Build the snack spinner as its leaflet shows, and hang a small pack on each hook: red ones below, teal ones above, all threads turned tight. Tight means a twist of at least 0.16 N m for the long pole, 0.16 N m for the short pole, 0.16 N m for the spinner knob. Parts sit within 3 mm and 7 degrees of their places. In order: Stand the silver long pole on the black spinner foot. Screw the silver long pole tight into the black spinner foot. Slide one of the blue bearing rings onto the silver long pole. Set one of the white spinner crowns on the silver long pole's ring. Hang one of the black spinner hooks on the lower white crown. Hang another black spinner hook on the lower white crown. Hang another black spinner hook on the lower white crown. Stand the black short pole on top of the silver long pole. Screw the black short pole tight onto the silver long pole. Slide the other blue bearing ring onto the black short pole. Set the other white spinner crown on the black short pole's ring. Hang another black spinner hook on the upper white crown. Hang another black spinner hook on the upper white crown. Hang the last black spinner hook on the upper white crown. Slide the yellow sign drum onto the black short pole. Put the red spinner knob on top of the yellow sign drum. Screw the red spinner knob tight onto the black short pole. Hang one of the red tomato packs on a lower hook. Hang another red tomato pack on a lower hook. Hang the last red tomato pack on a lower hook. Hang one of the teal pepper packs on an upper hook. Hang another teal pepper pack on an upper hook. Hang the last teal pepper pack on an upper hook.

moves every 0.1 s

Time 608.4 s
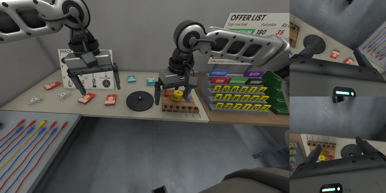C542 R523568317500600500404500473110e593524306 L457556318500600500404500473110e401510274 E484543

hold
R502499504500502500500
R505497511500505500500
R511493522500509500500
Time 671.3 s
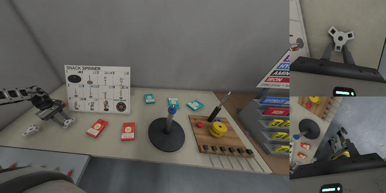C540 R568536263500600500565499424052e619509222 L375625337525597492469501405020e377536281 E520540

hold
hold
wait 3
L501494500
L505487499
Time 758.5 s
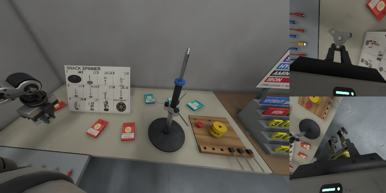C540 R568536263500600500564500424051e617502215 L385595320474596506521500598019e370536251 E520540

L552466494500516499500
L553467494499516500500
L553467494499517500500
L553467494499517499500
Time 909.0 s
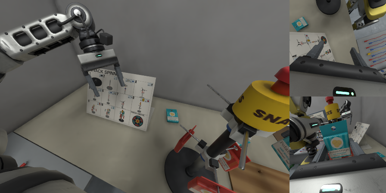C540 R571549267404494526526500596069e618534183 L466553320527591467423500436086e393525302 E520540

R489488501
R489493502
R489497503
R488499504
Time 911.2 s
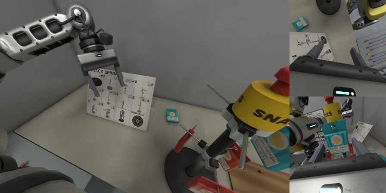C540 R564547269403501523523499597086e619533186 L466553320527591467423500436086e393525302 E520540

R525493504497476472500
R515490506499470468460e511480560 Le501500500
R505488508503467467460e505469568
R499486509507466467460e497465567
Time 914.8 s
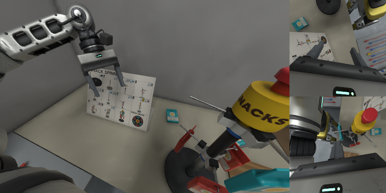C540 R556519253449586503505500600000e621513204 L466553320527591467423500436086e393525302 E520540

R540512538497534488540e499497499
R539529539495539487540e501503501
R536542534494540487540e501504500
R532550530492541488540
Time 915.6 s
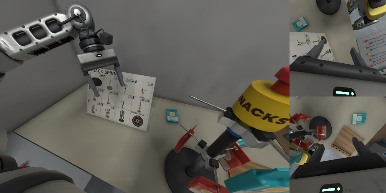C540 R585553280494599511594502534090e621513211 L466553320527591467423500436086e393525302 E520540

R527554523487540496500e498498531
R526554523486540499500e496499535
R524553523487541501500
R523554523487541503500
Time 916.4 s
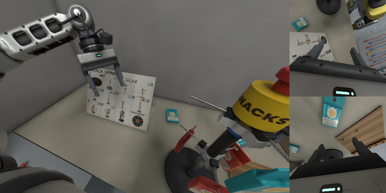C540 R606599301477596482563500422090e617524242 L466552320527591467423500436086e393525302 E520540

R518547524494535510500
R513536519497527508500
R509524513499518505500
R505512507500509502500
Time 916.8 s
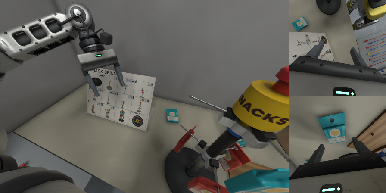C540 R612614309459591489526500404090e611538252 L466552320527591467423500436086e393525302 E520540

R501505502500503500500
hold
hold
R500504500
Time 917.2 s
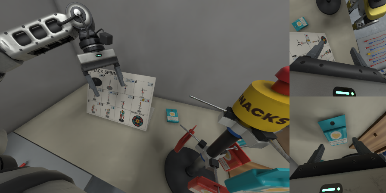C540 R613616309459590490524500403090e611539252 L466552320527591467423500436086e393525302 E520540

R500509500
R500516501
R500521501
R500516500
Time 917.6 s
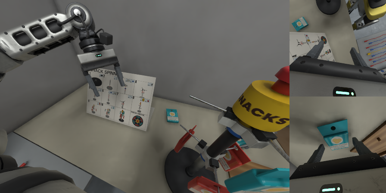C540 R613622310459590490524500403090e609544254 L466552320527591467423500436086e393525302 E520540

R500508500
hold
hold
R500500500500499500460
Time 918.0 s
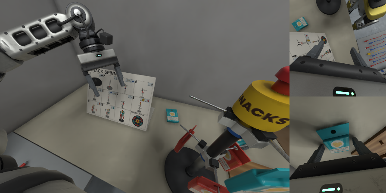C540 R613624310459591490524500403090e608545255 L466552320527591467423500436086e393525302 E520540

R500500500500500500460
R500500500500500500460
R500500500500500500490
R500500500500500500490
R500500500500500500490
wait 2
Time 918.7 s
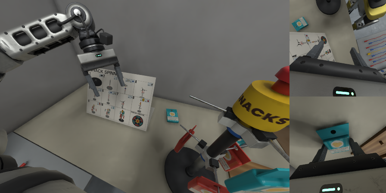C540 R613624309459591490524500403069e608545255 L466552320527591467423500436086e393525302 E520540

hold
hold
R500494500500499499500
R499486499501496498500
R496479496503483493500e509472492
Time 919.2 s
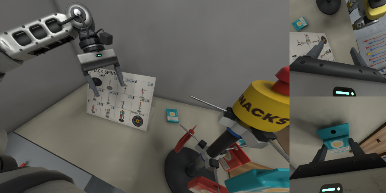C540 R612620309462592488530500405069e610542254 L466552320527591467423500436086e393525302 E520540

R492474493506469487500
R490470493509462484500
R488469494512459485500 L500500500
R487470495514457488500
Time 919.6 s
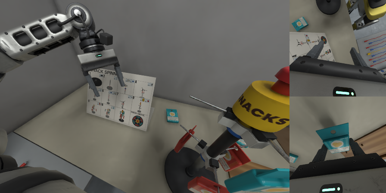C540 R608607306492599491579500438069e615526247 L466553320527591467423500436086e393525302 E520540

R486470496516457490500
R484469497518457493500
R482468498519457496500
R480468498520457499500
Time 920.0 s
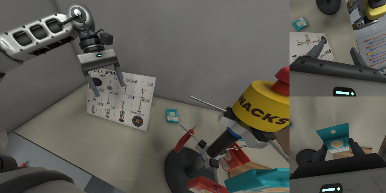C540 R600593305500598518600500501069e620519231 L466553320527591467423500436086e393525302 E520540

R479468497520457503500e509503458
R478467496519457506500e506506463
R477467495517457509500
R476467494515457512500
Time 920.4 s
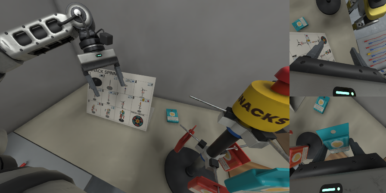C540 R591578303471589536578500562069e623522214 L466553320527591467423500436086e393525302 E520540

R476467492514457515500
R476467490511457517500
R476466488509456518500
R476465487506456520500e497496533
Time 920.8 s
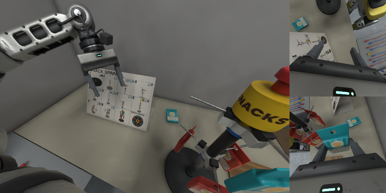C540 R580563298431571516523500597069e623525216 L466553320527591467423500436086e393525302 E520540

R477465486502456521500
R480466485499457520500
R483468485496461518500
R488476488496471513500
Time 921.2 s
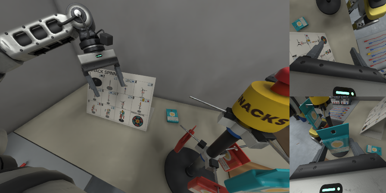C540 R572548292418548468463500593069e619524235 L466553320527591467423500436086e393525302 E520540

R493485492496481508500
R497493496497490503500
hold
R500500500500500500500
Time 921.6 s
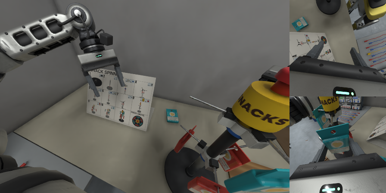C540 R571546290421543456452500587069e616524242 L466553320527591467423500436086e393525302 E520540

hold
R499501500
R497501497500502500500e502497495
R494500494500503500500
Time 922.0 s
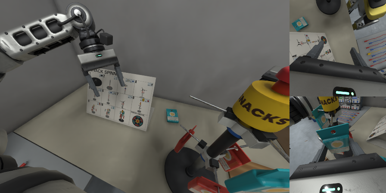C540 R570546290420543458453500588069e617523241 L466553320527591467423500436086e393524302 E520540

R491499492500503501500
R488500492500503501500
R488501493
R488500494500501500500
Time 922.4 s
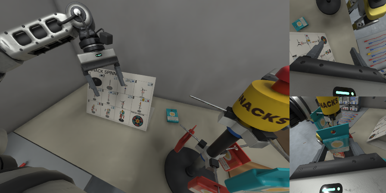C540 R565546286418542460456500590069e619523237 L466552320527591467423500436086e393525302 E520540

R488501494
R488502493
R488502494
R489502494
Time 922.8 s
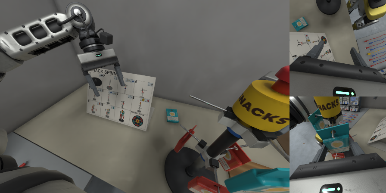C540 R559546283418542461456500590069e620523235 L466552320527591467423500436086e393525302 E520540

R493503496
R497503498
R499502500
hold
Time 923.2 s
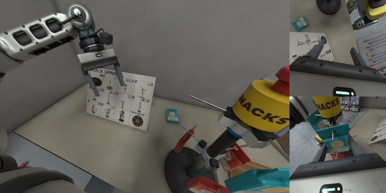C540 R558547283418542461457500590069e620524234 L466552320527591467423500436086e393525302 E520540

hold
R500500500500500500517
hold
hold
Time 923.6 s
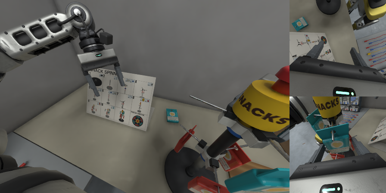C540 R558547283418542461457500590086e620524234 L466552320527591467423500436086e393525302 E520540

hold
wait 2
R505500502 L512505500501492501504
R512500505 L526512500501482501500
R521501510 L542520501502472502500
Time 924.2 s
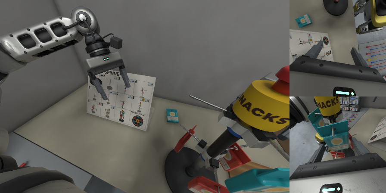C540 R562547284418542461457500590086e620524235 L474556320531591474437500422090e394525303 E520540

R529501513501500498500e497496507 L553525502502464503500e519495516
R537502511503502493500e498493502 L556529503501462503500e526494521
R542503507506503488500e501492495 L555531504501462503500e533496523
R546505501509505481500e503490486 L553534505501464502500e541498525
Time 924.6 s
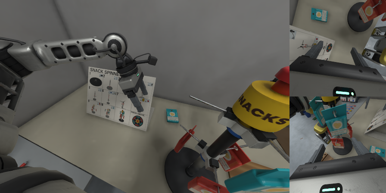C540 R579549288423555467460499592086e619522235 L498569322535594495489499401090e406523312 E520540

R549507496510506475500e505489478 L551536506501465502500
R552507493511507471500e505488473 L548537510500465503500
R553506493511508470500 L545538514500464504500
R554506492510508469500 L541540518498463506500
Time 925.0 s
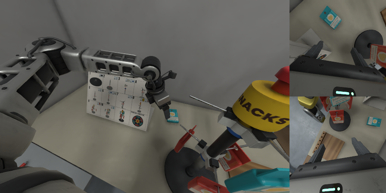C540 R602552285452587486471499596086e621517224 L519586326527596512541499409090e429524322 E520540

R554505492508508469500 L537541522497461506500
R552504492507507471500 L533542526495460507500
R547503493506506473500 L529542529494460507500
R533501495504504480500 L524538528493463506500
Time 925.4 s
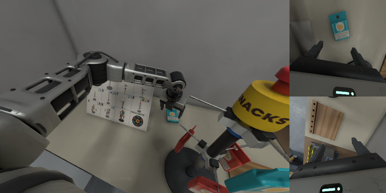C540 R623553282492600499480500598086e622518214 L533604338508599513586500448090e456533323 E520540

R519500497502503488500 L520533526493466504500
R511500498501502494500 L517528523494471503500
L513521517495479502500
R501500500500500499500 L508514510497487500500
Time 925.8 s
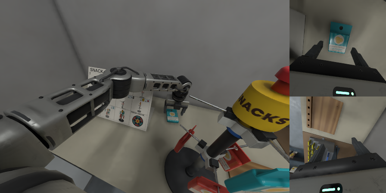C540 R628553281500600500483500598086e622518212 L540615346500600505599500484090e474542317 E520540

L503506505499494500500
hold
hold
L500504500
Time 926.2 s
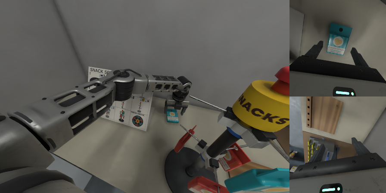C540 R628553281500600500483500598086e623518212 L541616347500600505599500487090e476544316 E520540

L499510500
L499517500500500499500
L500521501
L500516501
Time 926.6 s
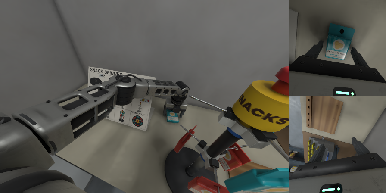C540 R628553281500600500483500598086e623518212 L541624347501600505599500487090e477548315 E520540

L500508500
L500503500
hold
hold
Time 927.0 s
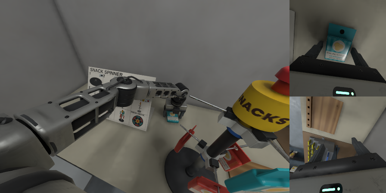C540 R628553281500600500483500598086e623518212 L541625347501600505599500487090e478549314 E520540

L500500500500500500460
L500500500500500500460
L500500500500500500460
L500500500500500500490
L500500500500500500490
L500500500500500500490
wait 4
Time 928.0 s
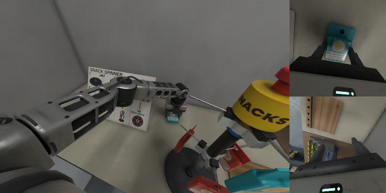C540 R628553281500600500483500598086e623518212 L541625347501600505599500487069e478549314 E520540

L500494500
L499486500502503500500
L496475497506512499500
L493466494511520497500
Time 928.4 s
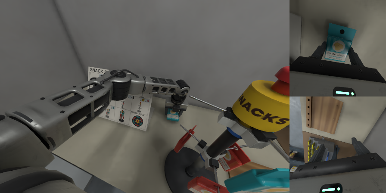C540 R628553281500600500483500598086e622518212 L539617346504599512597500475069e473544317 E520540

L491459492514526495500
L491455489514531493500
L491451487515534491500
L491448485515536488500
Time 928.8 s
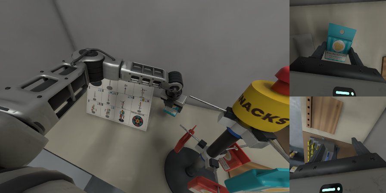C540 R628553281500600500483500598086e622518212 L535596341526592528574500433069e454531323 E520540

L491446482513538485500e442478500
L492445480511539482500e439483494
L492448477509537480500
R500500500 L491455473506535478500
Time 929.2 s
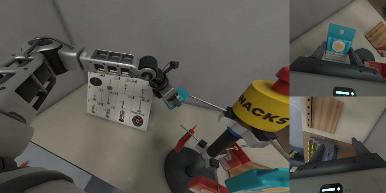C540 R628553281500600500483500598086e623518212 L531573332564575517525500403069e427524321 E520540

L490460470504532476500
L489468466501528475500e456530484
L488474464499525475500e463541482
L486479462496524473500
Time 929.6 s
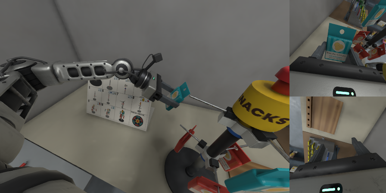C540 R627553281500600500483500598086e623518212 L526559316588546485484500401069e408535314 E520540

L484482458493523472500
L482484455491523471500
L481487452488524472500
L483490459487522476500
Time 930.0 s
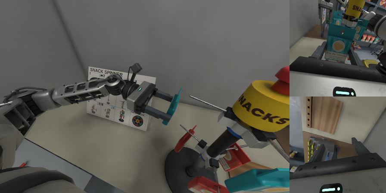C540 R628553281500600500483500598086e623518212 L517553296587505451451500413069e400555304 E520540

L490494478492513485500
L497498494
hold
hold
L502497500
